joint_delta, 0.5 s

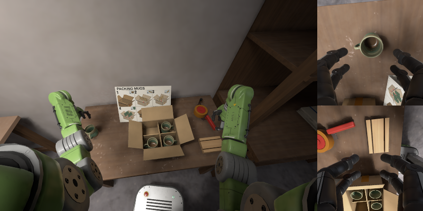R joints 16 -13 82 39 128 137 -76, 501 -313 259, 0 -1 -100, -99 -14 0, 40, tips 18 -28 147, 18 28 146, -18 28 146, -18 -28 146. L joints 41 22 34 40 139 121 -76, 476 546 168, -2 -2 -100, 99 11 -2, 85, tips 19 51 147, 18 -51 147, -18 -51 147, -18 51 147. Torso joints 837. Base. Head 5 52. Camera 111 9 897, 61 5 -79, 9 -100 0

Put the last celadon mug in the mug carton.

R500501500499499500500501t500500500i500500500m500500500r500500500 L500541412494550408659501t500500500i500499500m500500500r500500500 B500500500 E500500
